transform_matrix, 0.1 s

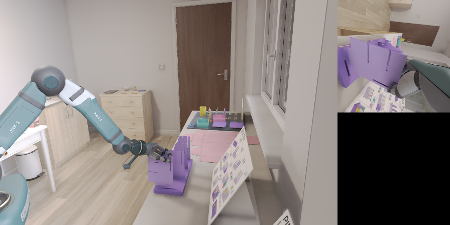R 707 69 174, 69 -45 -56, 58 82 5, 0, tips 15 40 124, 21 54 124, 4 53 125. Base. Camera 309 -799 669, 41 87 -28, 90 -44 -5
matrix: -0.433 0.576 0.694 0.707 0.360 0.816 -0.453 0.069 -0.827 0.054 -0.560 0.174; gripper: 0.000; thumb: 0.015 0.040 0.124; index: 0.021 0.054 0.124; middle: 0.004 0.053 0.125
base: 0.000 0.000 0.000

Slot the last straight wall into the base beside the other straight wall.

matrix: -0.437 0.576 0.691 0.719 0.337 0.817 -0.468 0.059 -0.834 0.029 -0.551 0.184; thumb: 0.015 0.050 0.120; index: 0.021 0.049 0.122; middle: 0.005 0.049 0.123
